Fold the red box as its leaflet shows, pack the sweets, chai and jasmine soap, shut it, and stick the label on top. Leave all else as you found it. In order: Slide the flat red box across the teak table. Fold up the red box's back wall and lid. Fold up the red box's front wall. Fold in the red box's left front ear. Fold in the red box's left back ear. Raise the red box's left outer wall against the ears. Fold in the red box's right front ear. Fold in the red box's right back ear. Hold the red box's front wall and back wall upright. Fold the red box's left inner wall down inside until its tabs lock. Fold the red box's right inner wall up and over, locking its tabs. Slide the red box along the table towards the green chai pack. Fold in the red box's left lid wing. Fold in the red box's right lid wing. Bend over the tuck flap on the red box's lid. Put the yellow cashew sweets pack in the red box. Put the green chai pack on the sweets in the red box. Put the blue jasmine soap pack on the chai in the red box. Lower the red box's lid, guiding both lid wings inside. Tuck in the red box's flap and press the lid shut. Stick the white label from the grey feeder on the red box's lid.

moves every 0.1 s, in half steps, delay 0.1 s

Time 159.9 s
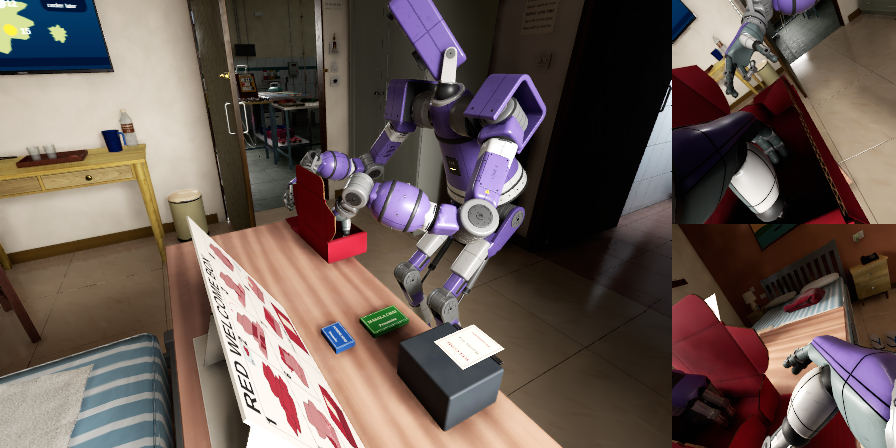C526 R470602513542550424412500452096t515488623i524606624m506606625r490540566e533596599 L494617468495600497557501418056t515489624i524418625m506418625r490460566e577585431

hold
hold
hold
hold
Lt498505500
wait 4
R502480515507486503500t500511501i500490501m500494500
R510458527513472506500t500517501i500485501m500488500
R515454512511474507500t500516501i500486500m500488500
R522464482508482505500t500514500i500488500m500488500
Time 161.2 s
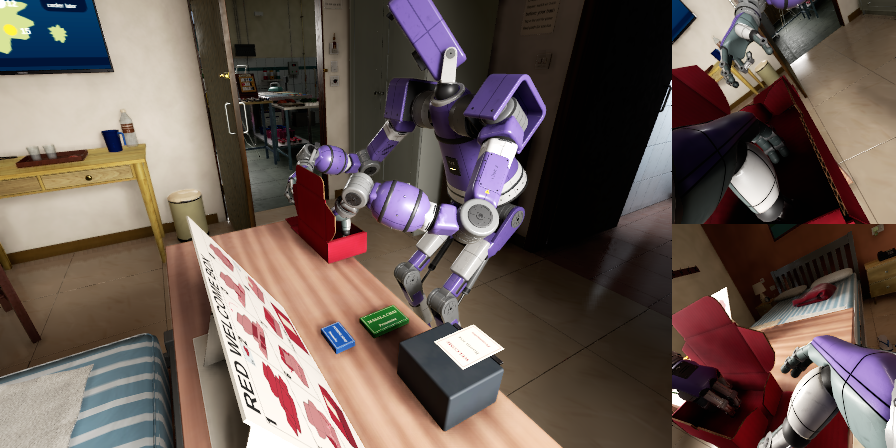C526 R472596516549555432419500442079t515501624i524593625m506597625r490540566e529593601 L494617468495600497557501418056t515489624i524418625m506418625r490460566e577585431

R525476449504490502500t500513500i500487500m500488500 Lt497504500i501499500
R519484436t500506500i500494500m500488500
R490494454t500504500i500495500m500489500
R456498483t500503500i500496500m500495500
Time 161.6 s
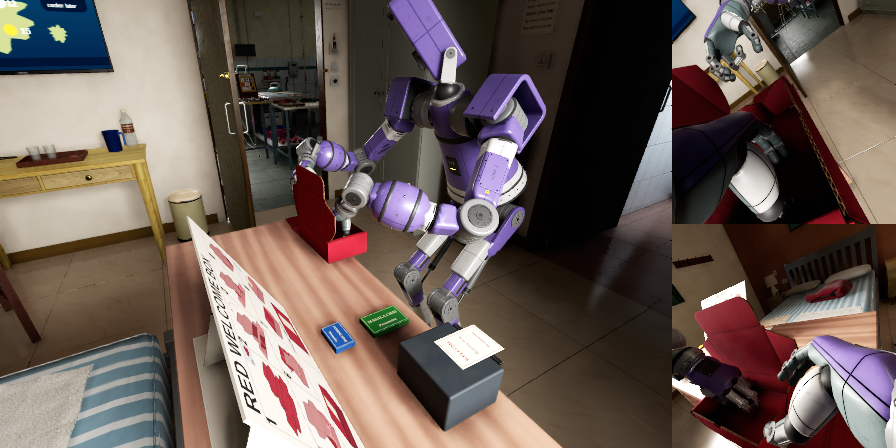C526 R477592507552558437423500437053t515514624i524581625m506582625r490540566e524591599 L494617468495600497557500418056t515488624i524418625m506418625r490460566e577585431

R440502491t500502500i500498500m500499500
R444502483t501517497i499491499m500493498r500500498 Li501500501
R463502483t502529493i498485497m500486496r500500497
R485502495t500497501i500501501m500502501r500500501
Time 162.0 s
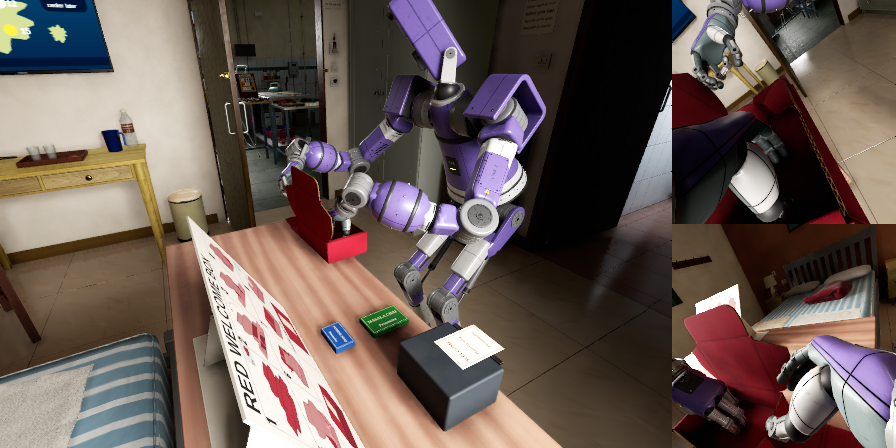C526 R466592505552557437422500437033t516525623i523573625m506573624r490540565e517589592 L494617468495600497557500418056t515489624i524418625m506418625r490460566e577585431

R497502525500506500500r500500502
R499504555500510500500m500512503
R500504568500512500500i500503500m500504501
R505506568500514500500m501500500
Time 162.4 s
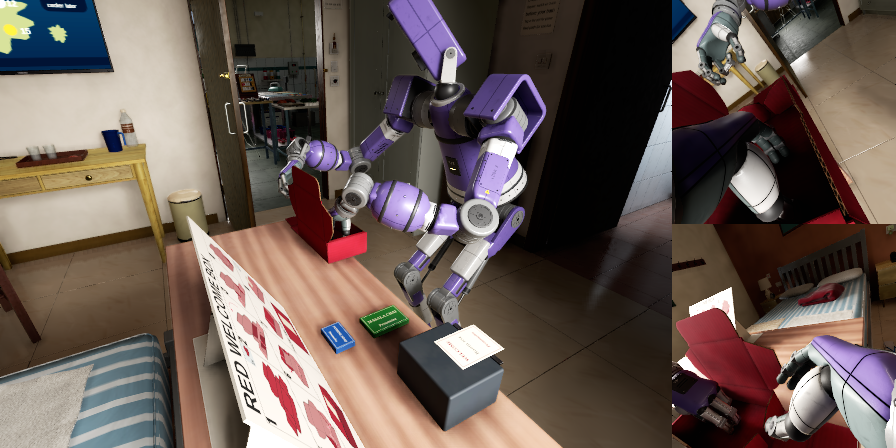C526 R465592511549557434420500441045t515518625i524577626m506579626r490540566e519589595 L494617468495600497557501418056t515489624i524418625m506418625r490460566e577585431

R523520559493518497500m500498500
R541536547486522492500
R553546543482526490500
R553544540482526490500e619536520
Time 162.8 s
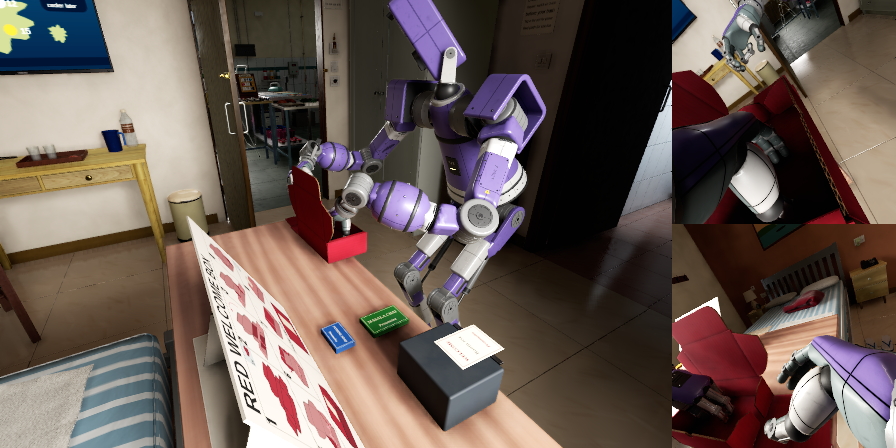C526 R471596523540552424412499453046t515517625i523578626m506578626r490540566e532592606 L494617468495600497557501418056t515489624i524418625m506418625r490460566e577585431

R553546540482526490500
R552542538485526491500 Lt497504500
R547538534490524487500
R540532529495522484500
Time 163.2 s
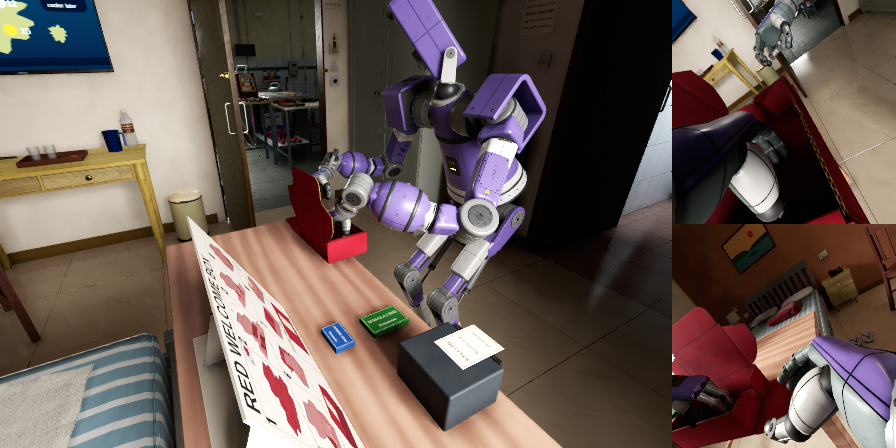C526 R482604531527540412404500471046t515517625i523578626m506577626r490540566e557598609 L494617468495600497557501418056t515489624i524418625m506418625r490460566e577585431

R529526520502518480500
R525520513508516476500
R520516509514514473500 Lt497503501
R517514508516512473500
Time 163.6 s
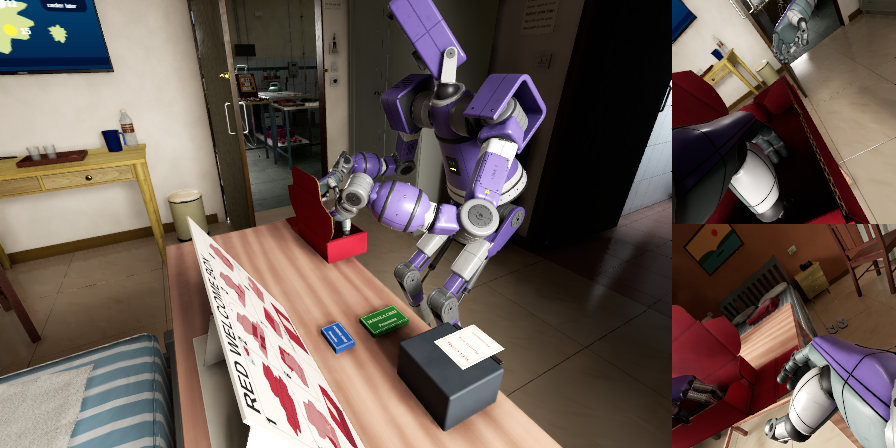C526 R488609535521538410402515484046t515517625i523578626m506577626r490540566e570597611 L494617468495600497557501418056t515489624i524418625m506418625r490460566e577585431

R514518508515510474500
R512524504514510477500 Lt497504500
R509538499512508481500
R503550493509506487500 Li500500501
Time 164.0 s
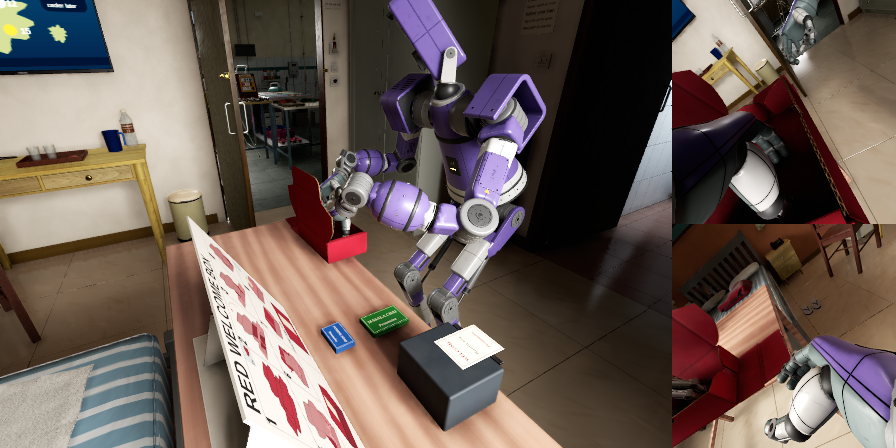C526 R492613537521544412406533494046t515517625i523578626m506577626r490540566e571594614 L494617467495600497557500418055t515488625i524418625m506418625r490460566e577585431

R489556483505504492500 Lt497504499
R472554475
R447532465
R432508460
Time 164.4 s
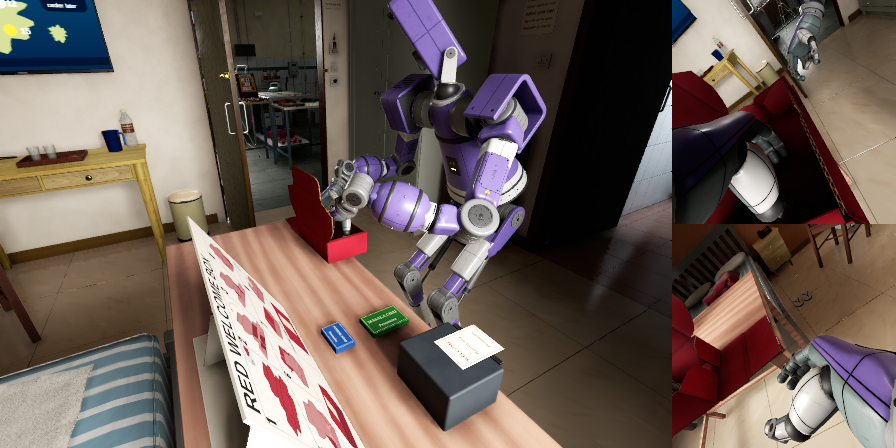C526 R489624533521545413407538497046t515517625i523578626m506577626r490540566e569597611 L494617467495600498557501418056t514489624i523418626m506418625r490460566e577585431

R449472471
R479446485501498502500
R492438491502490511500 Lt498503500i501500500
R492446491503482520500e470490509
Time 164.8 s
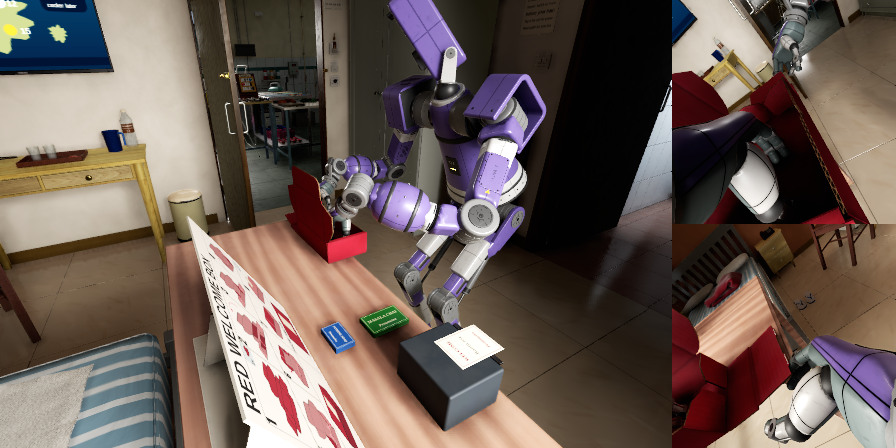C526 R481617528522545414407536496046t515517625i523577626m506577626r490540566e559599607 L494617468495600498557501418056t514489624i523418626m506418625r490460566e577585431

R488456489504476526500i501500500 Lt499503500
R489464486504472528500
R489472486504470528500 Lt499502501
R488482489504470528500
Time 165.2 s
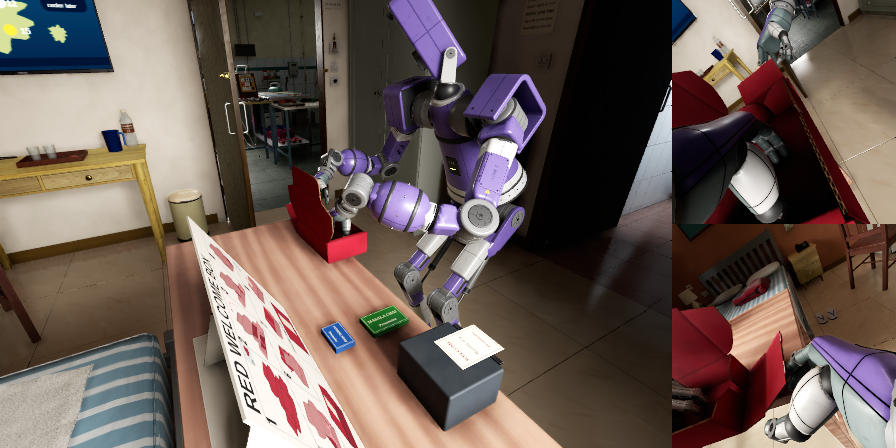C526 R479609526527552419404519480045t515517625i523576625m506577626r490540566e552597609 L494617467495600498557501418056t515489624i524418625m506418625r490460566e577585431

R487486487503470531500i501502500
R487488487503472531500 Lt499502500
R487488487504472528500
R487488487504472528500
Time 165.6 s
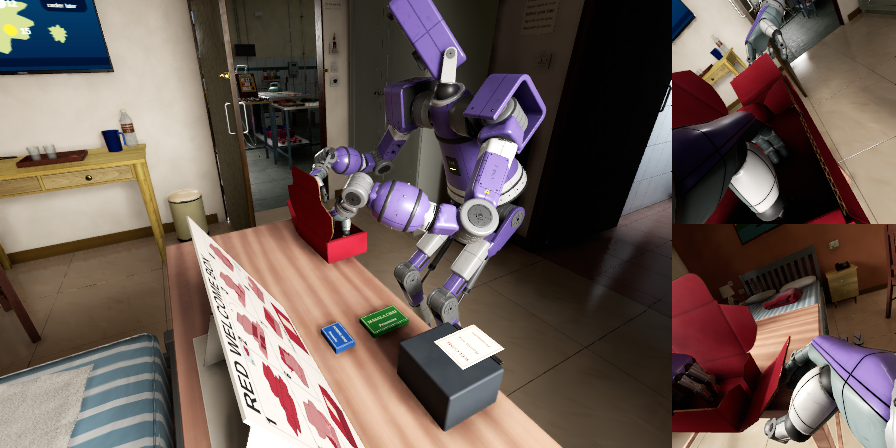C526 R477606524531561427408500460045t515517625i524576625m506577626r490540566e545594610 L494617467495600497557500418056t515489625i524417625m506418625r490460566e577585431

R488488489504470528500i500503500
R493490488504470528500
R493492488504472528500 Li500501501
R494492487504472528500
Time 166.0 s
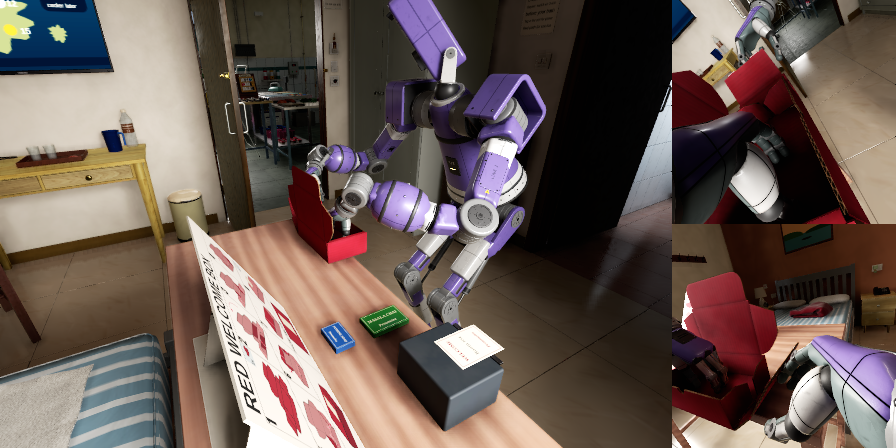C526 R475603522532569436421483442046t515517625i524578625m506577626r490540566e538592609 L494617467495600497557501418056t515489624i524418625m506418625r490460566e577585431

R494492487504472528500 Lt500501500
R494492487505470530500
R494492487505472530500
R494492487504472528500
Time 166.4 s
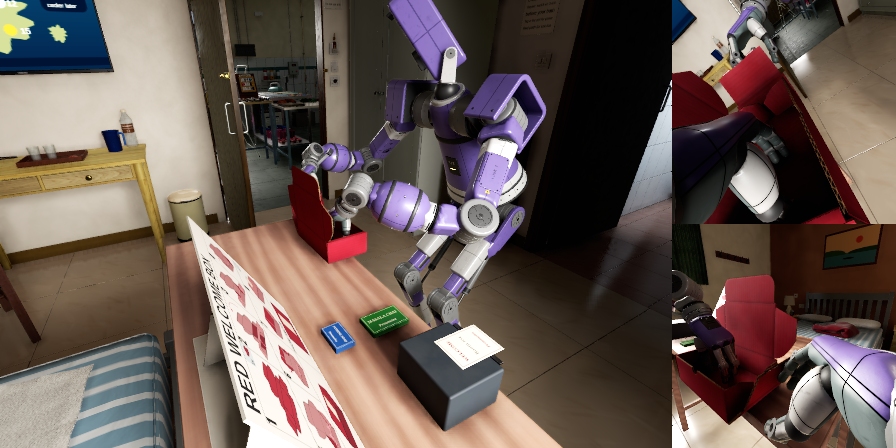C526 R474602521529578444439470426046t515517625i524579625m506577626r490540566e532591607 L494617467495600498557501418056t515489624i524418625m506418625r490460566e577585431

R497492488504472528500i501500500
R497492488504470528500
R499492487505470530500i500499500
R497492488504472528500 Lt500500501
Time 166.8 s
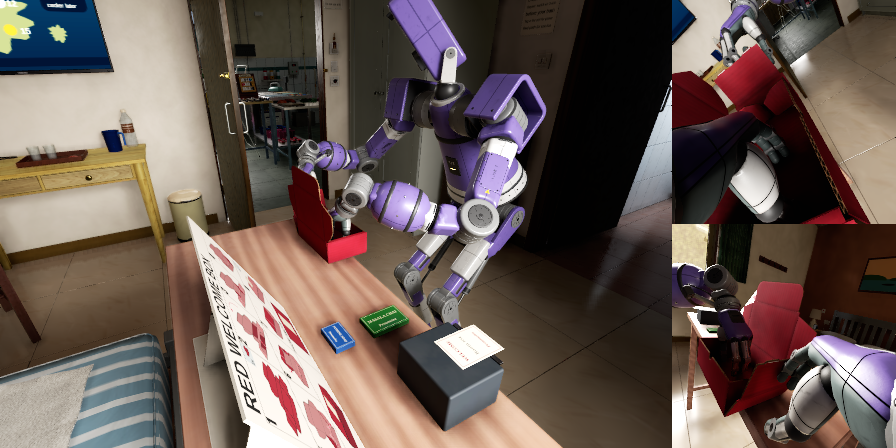C526 R474600519523585452463462415046t515517625i524578625m506577626r490540566e527590604 L494617467495600498557501418056t515489624i524418625m506418625r490460566e577585430

R499492487504472528500i500499500
R498492485504472528500
R498492482505470530500
R500492481505470530500
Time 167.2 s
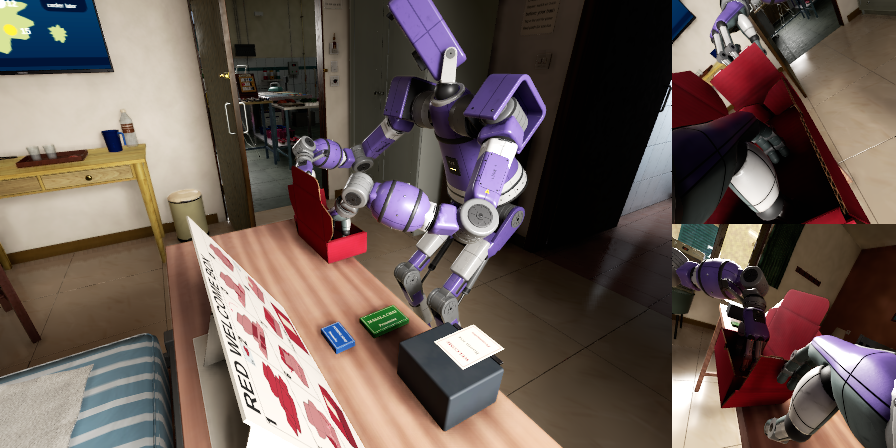C526 R473598516513590458490459409045t515517625i524577625m506577626r490540566e522588601 L494617467495600497557500418056t515489625i524417626m506418625r490460566e577585431

R504492476504472528500
R508492471504472528500 Lt500501499
R509490469504472528500
R510490470504472528500i500501500
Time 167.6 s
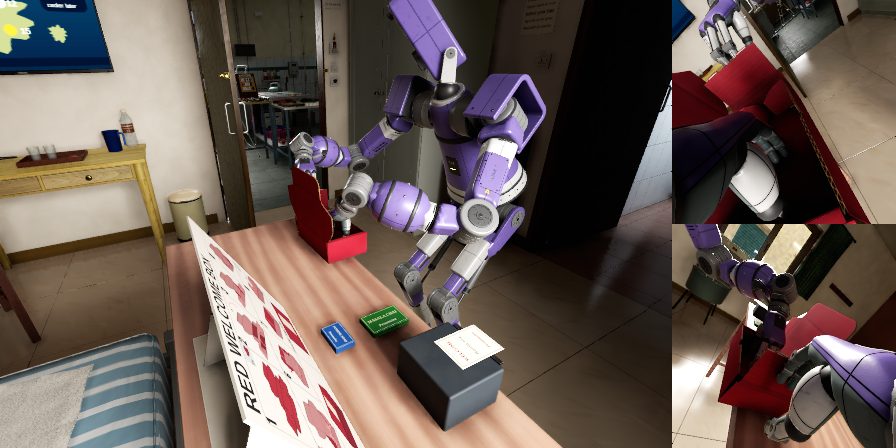C526 R474596511502593462517463409045t515517625i524577625m506577626r490540566e517586597 L494617467495600497557501418056t515489624i524418626m506418625r490460566e577585431

R504494481502482518500 Lt501500500
R500500493m500501499 Li500502500
hold
Rm501501500
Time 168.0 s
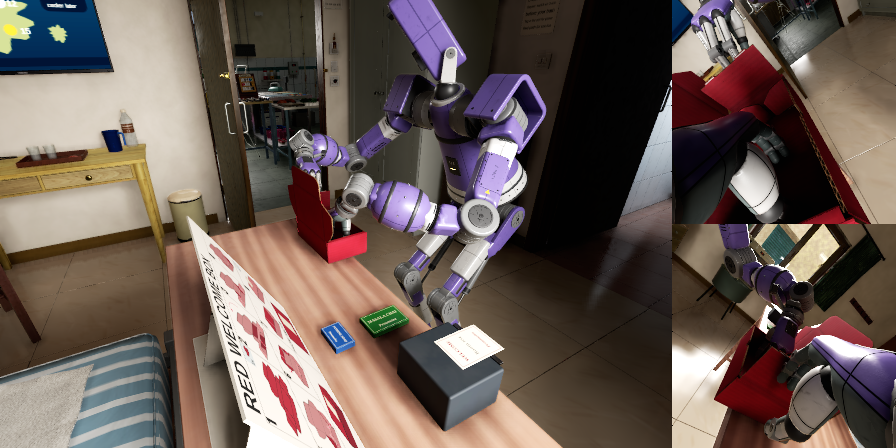C526 R475595509496593463531466411045t515517625i524578625m506577625r490540566e514585594 L494617467495600498557501418056t515489624i524417625m506418625r490460566e577585430

Rm501501500
Lt501499501
R496502498m500501500 Li500502501
R495504496
hold
R498502497
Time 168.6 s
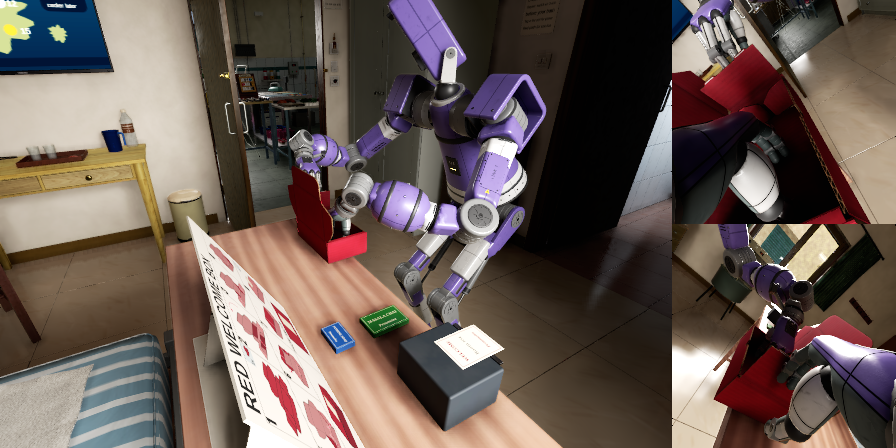C526 R475595508496593463530466411046t515517625i524578625m507577625r490540566e514585594 L494617467495600497557501418056t515489624i524417625m506418625r490460566e577585431

Rm500501501
Li500503500
R502502492502496496500
R507504477505486492500m500501500
R512506466504484491500 Lt501499500i500503501
R514510463501490494500
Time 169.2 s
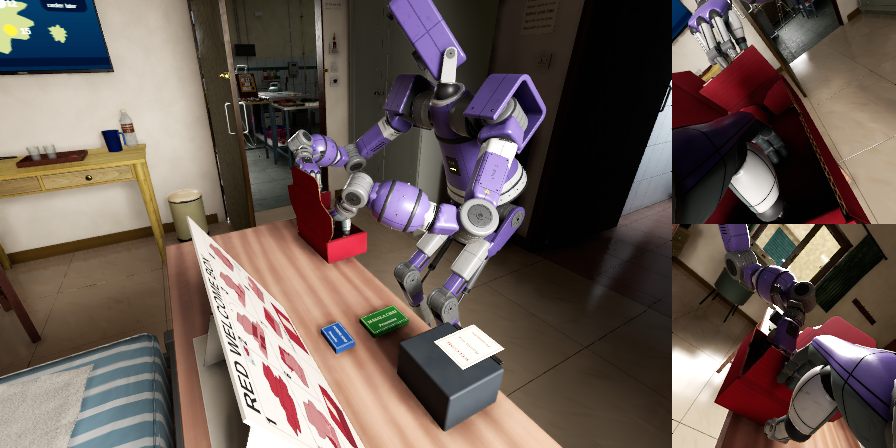C526 R476596507500593464533466412046t515517625i524578625m506578626r490540566e513585592 L494617467495600497557500418056t515489625i524417625m506418625r490460566e577585431

R517514466
R518520468503498501500
R516526469506500501500m500499500
R512530474510500505500i501505501
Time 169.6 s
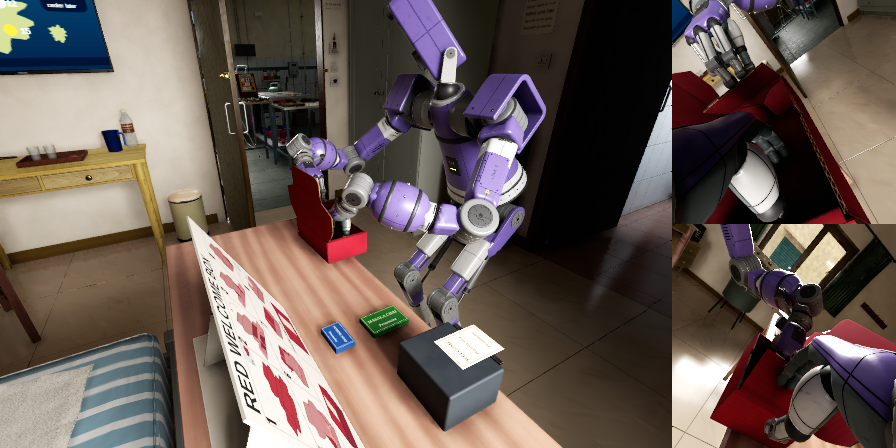C526 R480598500504594465537466413044t515517625i523574625m506578625r490540566e511586586 L494617467495600498557501418056t515489624i524418626m506418625r490460566e577585431

R510532478517500508500i501506501 Lt501498500
R507532481524500511500
R503532486528500511500
R501534490528500511500
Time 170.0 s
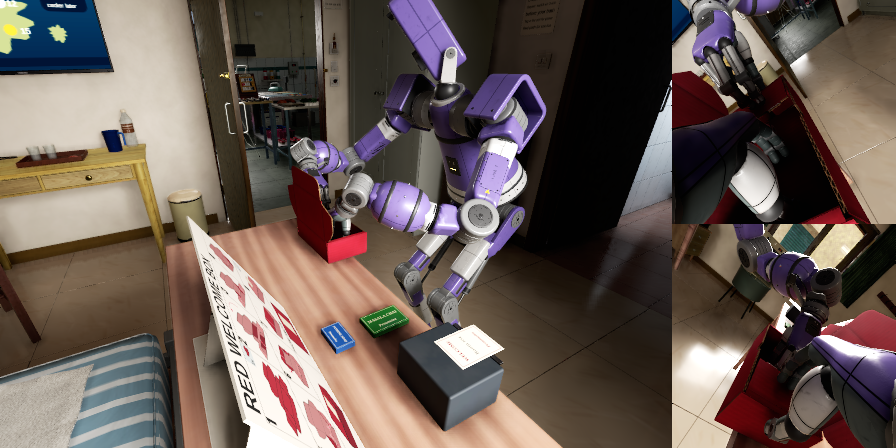C526 R482604496499597476538478410046t515517625i524579626m506577625r490540566e510587583 L494617467495600498557501418056t515489624i524417626m506418625r490460566e577585430

R499528494520500509500i500499500
Ri499498500m500501500
R497506499503500501500 Li500504500
hold
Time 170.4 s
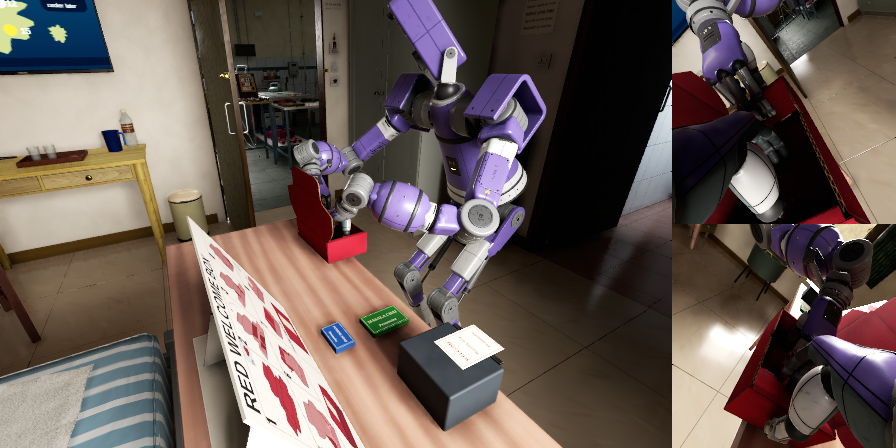C526 R482608495493599489539493408046t515517625i524579626m506577625r490540566e509585580 L494617467495600498557501418056t515489624i524417626m506418625r490460566e577585430

hold
R498506501t500505500i500494500
R497510502503498501500
R495512503t500505499i500500499
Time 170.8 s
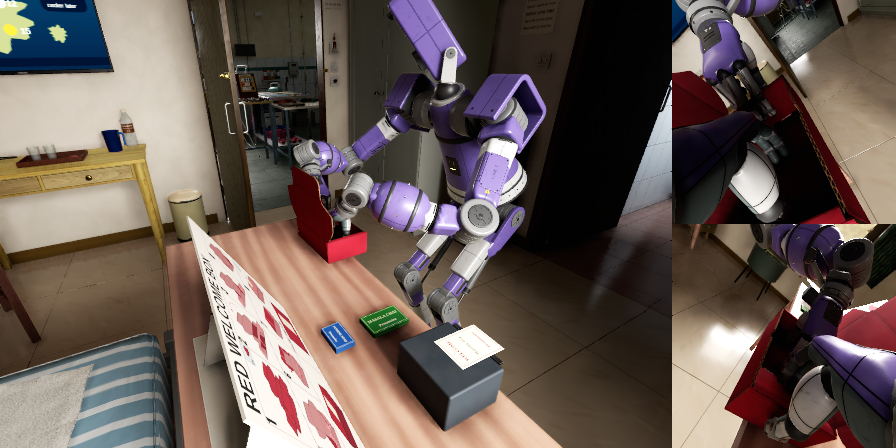C526 R482609495493599490539493408043t515519625i523577626m506578625r490540566e509585580 L494617467495600497557501418056t515489624i524417625m506418625r490460566e577585431

R493512504503496501500t500505499i500501499 Lt502498501
R493512504t500504500 Li499504500
R495510503503496501500
R495510503t500502500 Li499505500
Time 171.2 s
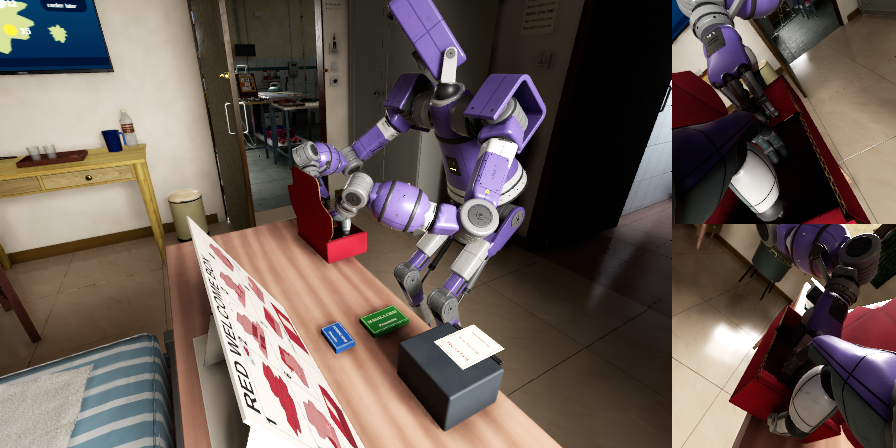C526 R481611496493599491541495409039t515524624i524578625m506578625r490540566e508585580 L494617467495600497557500418056t515489625i524417625m506418625r490460566e577585431

R495510503503498501500t500503500
R495512503503498501500t500504500i500500501 Li500505501
R495510503503496501500
R494510501t499503500
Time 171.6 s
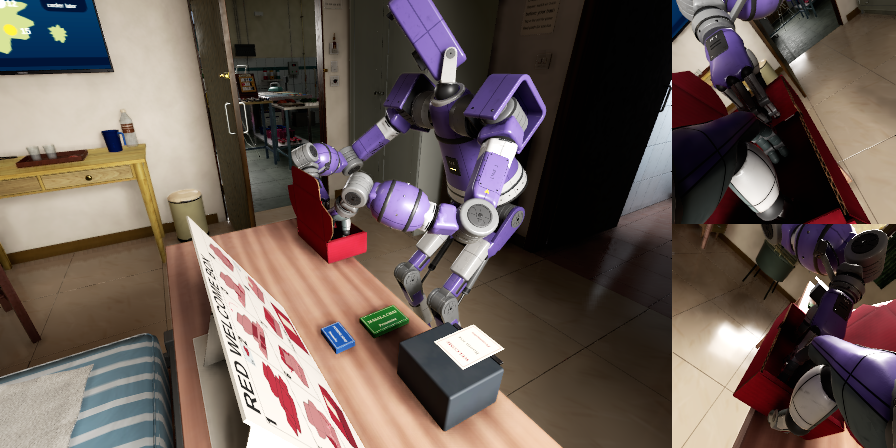C526 R481612497493599492543496410035t516528624i523578626m506578625r490540566e508585580 L494617467495600497557500418056t515489625i524418625m506418625r490460566e577585431

R494508501t499503500 Lt502497500
R494506501t500503500
R493506504t500503500i500500499
Rt500503500
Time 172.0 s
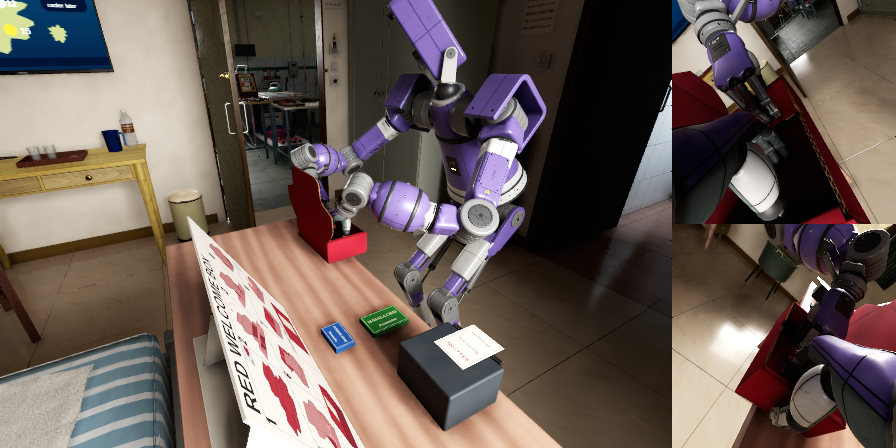C526 R480613498492599492544496410032t515532624i523579626m506578625r490540566e508585580 L494617467495600497557501418056t515488625i524417626m506418625r490460566e577585431

Rt500503500
R496506500496502498500t500503500i500500501
R494506501493502497500t500503500 Lt502498500
R495506503492500495500t500506498i500496500m500496500 Li499506500
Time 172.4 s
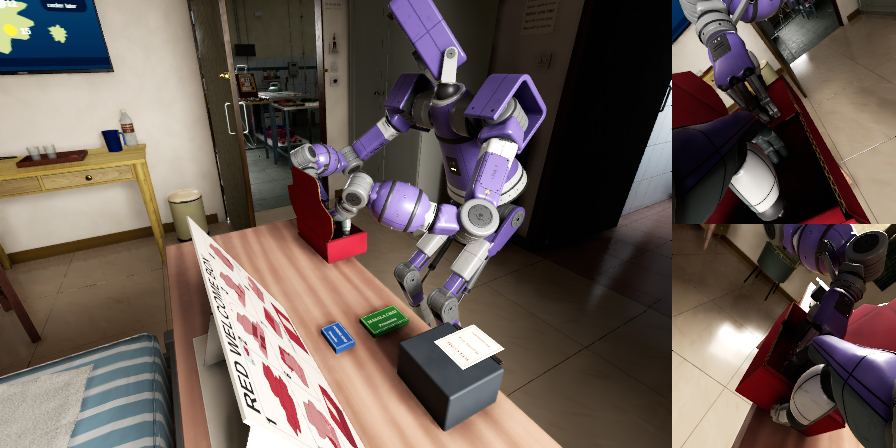C526 R480613498493599491544495410030t515534625i524580626m507579625r490541566e508585581 L494617467495600497557501418056t515488625i524417626m506418625r490460566e577585431

R494506501492500495500m500496499r500500499
Ri500495499m500495499r500500498
R496506500t501506498m499495499r500500498
Rt501507498i499495499m499495499r500500498 Li500505500
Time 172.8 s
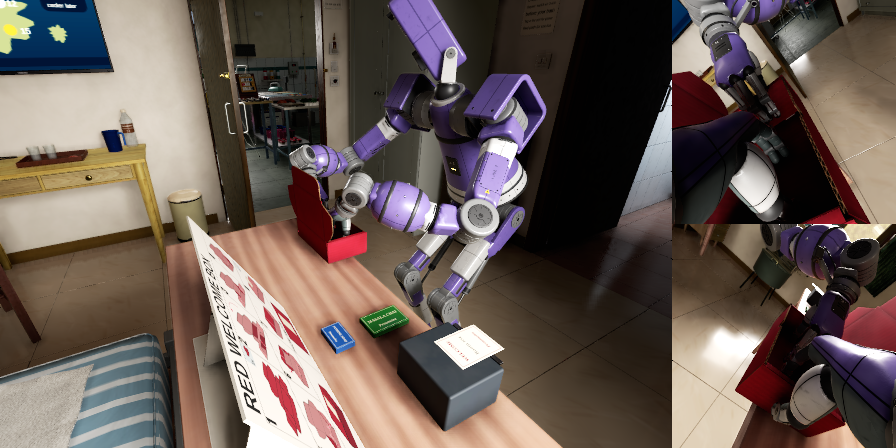C526 R480613498495599487544490411027t515536624i524578625m507578625r490541564e509586582 L494617467495600497557501418056t515489624i523418626m506418625r490460566e577585431

Rt501508498m500495499 Lt502497500
Rt501509497m500495499
Rt501510497i500495500m500494499r500500499
Rt501511496 Li500506500
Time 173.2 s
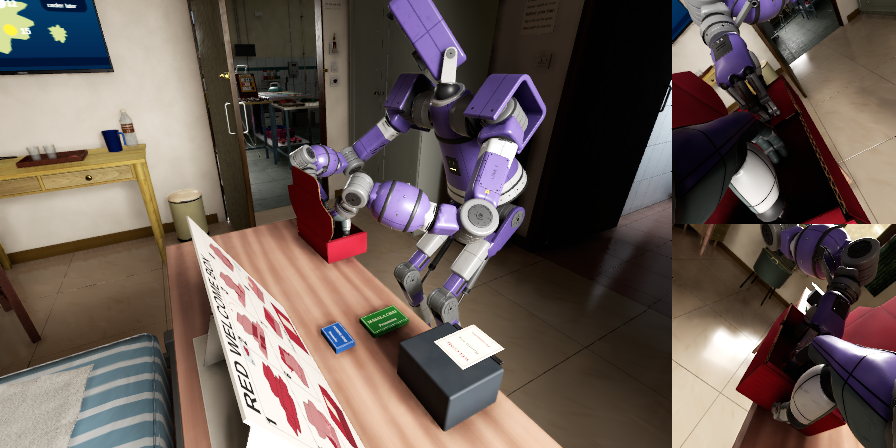C526 R480613498495599487544490411023t515537624i523576625m507576625r490542563e510586582 L494617467495600497557501418056t515489624i524418625m506418625r490460566e577585431

Rt501512496i500495499m500494498
Rt501513495i499495499m500494498r500499499
Rt501514495i499495499m500494498 Lt503497500
Rt502515494i499495499
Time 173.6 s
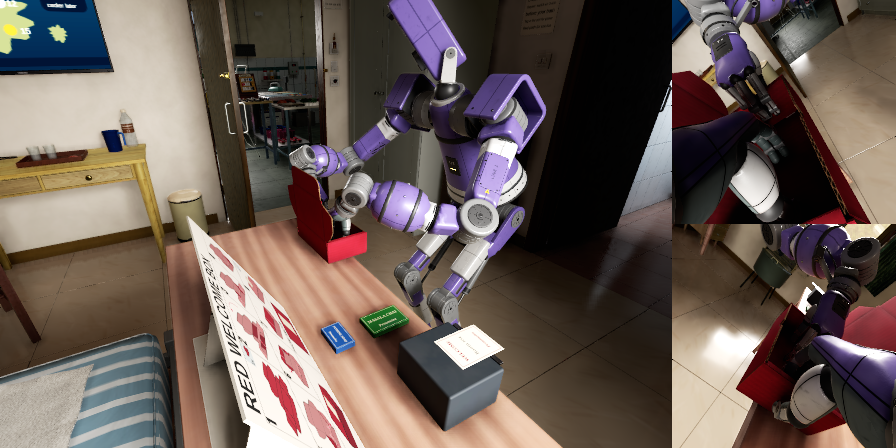C526 R480613498494599487544491411019t515538623i523573625m507573624r490542562e510586582 L494617467495600497557501418056t515489624i524418625m506418625r490460566e577585431

Rt502516494i500495499m499494498r500500499
R496500498498500497500t502517493i500494499
R497498499494500494500t502518493m499493498r500500499 Lt502496500i499506500
R497496499492502495500t502519493i499493499m500492498
R497494499492502495500t502520492r500500499
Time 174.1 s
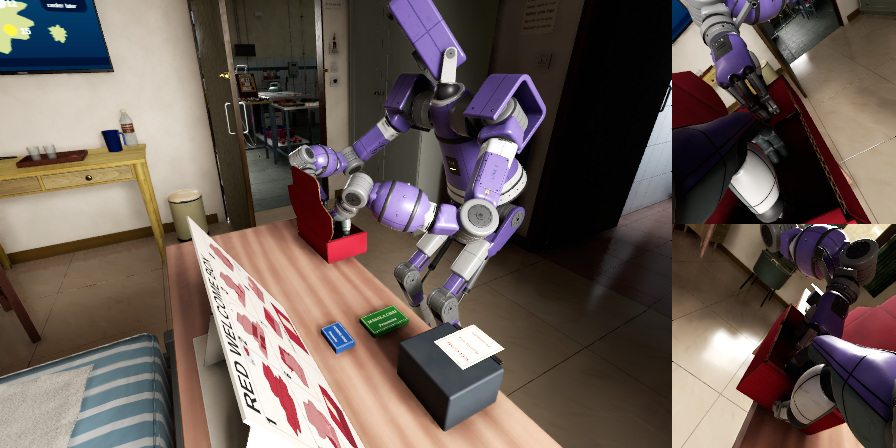C526 R480613499496599486544489411018t515539623i524572625m506572624r490542561e510586582 L494617467495600497557501418056t515489624i524418625m506418625r490460566e577585431

Rt502521491i499491498m500490497
Rt503522491i499490498m499489497r500500499
R500494496t503523490
Rt503525489i499489497m499488496r500500499
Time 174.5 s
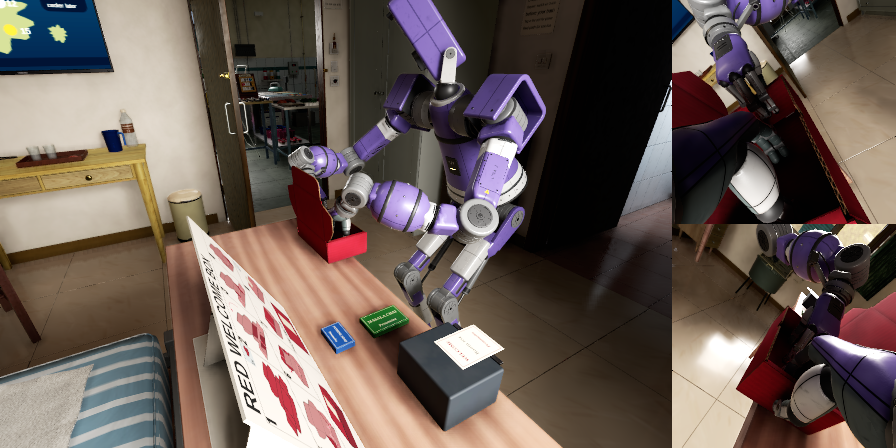C526 R480613499498598483543485411016t515540623i523571625m506572625r490542560e510586583 L494617467495600497557501418056t515489624i524418625m506418625r490460566e577585431

Rt503526488 Lt502495500
Rt503527487i499488497m500487495
Rt504528486r500500499 Li500506501
hold
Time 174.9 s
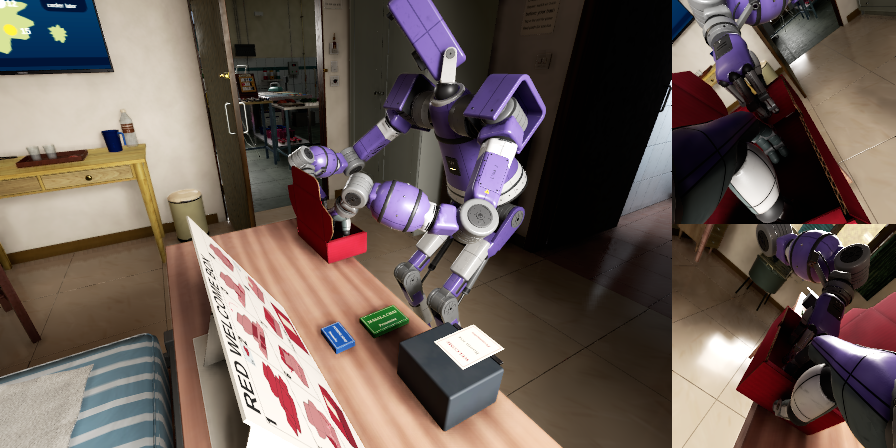C526 R480613499498598483543485411016t515540623i523571625m506571625r490542559e510586583 L494617467495600497557501418056t515489624i524418625m506418625r490460566e577585431

R498494497497500499500t504530485i499487497m499486495
R498494497493500497500 Li499506501
R498496497488500496500t504531484i499486496m499485494 Lt502494501
R498496497487500494500t504532483m500484494
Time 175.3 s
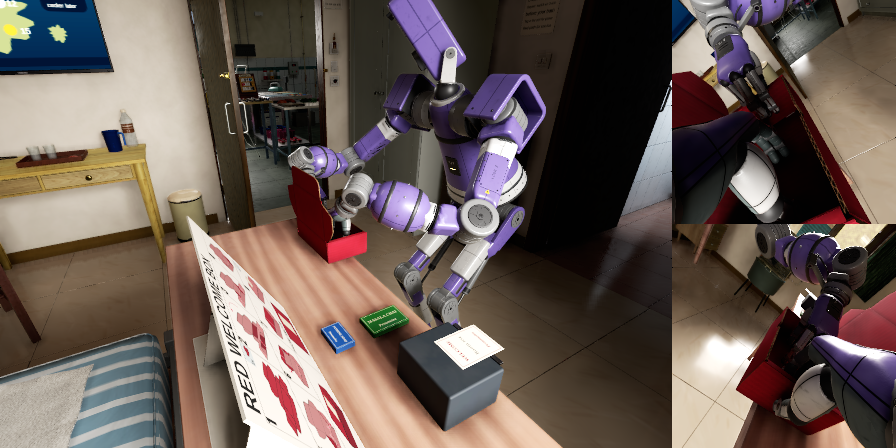C526 R480613499499598480543483411015t515540623i524570625m506571625r490542558e511587583 L494617467495600498557501418056t515489624i524418626m506418625r490460566e577585430

R498496497487500494500t504533482i498485495r500501499
R498496497490500495500
Rt505534480i498485495m499483492 Lt502495500i499505500
Rt505535480i498484495r500500499 Li500505499
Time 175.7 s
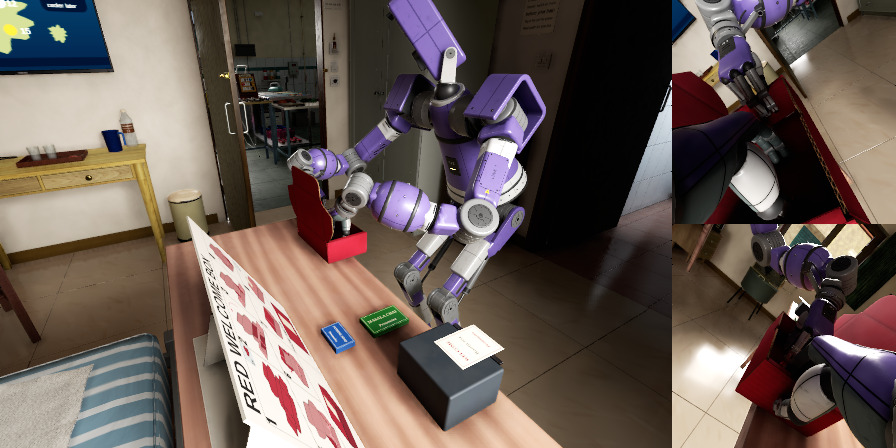C526 R480613499502596474542476413014t515541623i523570625m507570625r490543558e512588584 L494617467495600498557501418055t515488625i524418626m506418625r490460566e577585430

Rt505536479m499482492
hold
Rt506537477i498483494r500500498
R500496496499500498500t505536479i498484495 Li499506500
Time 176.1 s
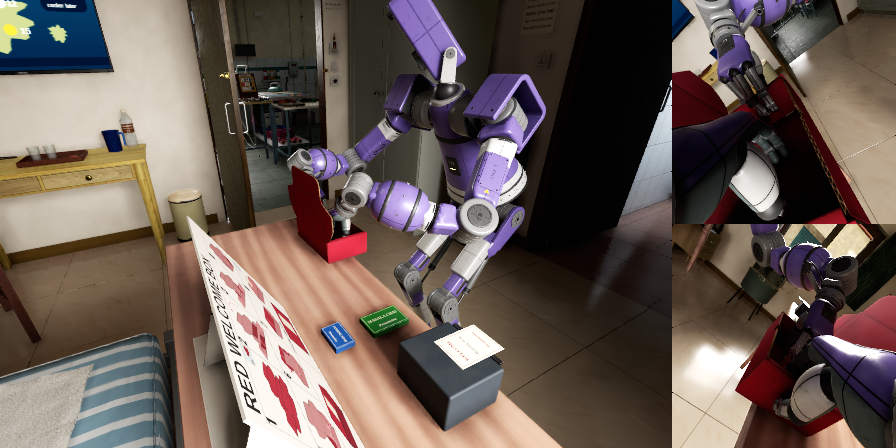C526 R480613499502596474543476413014t515541623i523569625m507570625r490543558e512588584 L494617467495600497557500418055t515488625i524417625m506418625r490460566e577585431

R502496492509500504500t504529486i499488497m499486494 Lt502496499
R503496489522500510500t503521491i500492498m499490496r500500498
R503498486530500514500t501514495i500496499m499494497
R505500485530500514500t501510496i500499499m500497498
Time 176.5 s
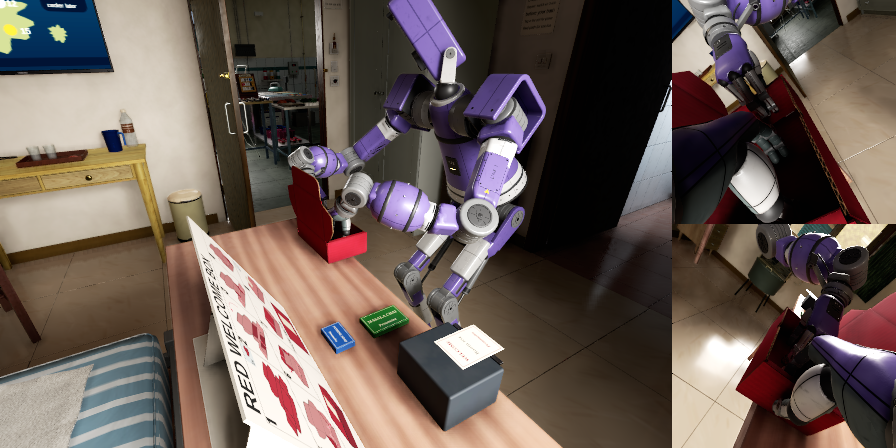C526 R480613499497599484544487411015t515539624i524569625m506570625r490543556e511587583 L494617467495600497557500418056t515489624i524418625m506418625r490460566e577585431

R503500489521500511500t500508497i500501500m500499499 Li500506501
Rt500508497i500502500m500501500
Rt500507498
Rt500506498i500502500r500499501 Lt502495501
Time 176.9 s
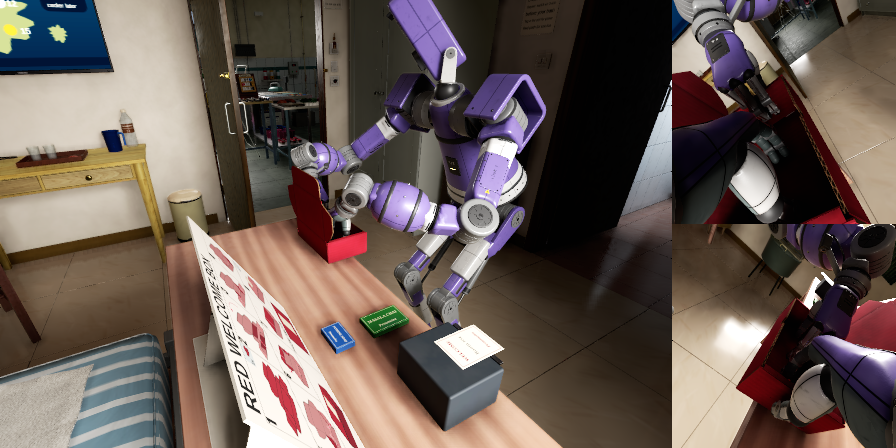C526 R480613498491599496544501410018t515537624i524571624m506570624r490544555e507584580 L494617467495600498557501418056t515489624i524418625m506418625r490460566e577585431

Rt500510497i500499500r500499502
Rt502523491i499492499m500494499r500499503
Rt504537480i498484496m499487495
R500502496493500497500t505542475i498482495m499483494r500500499
R499502498486500492500
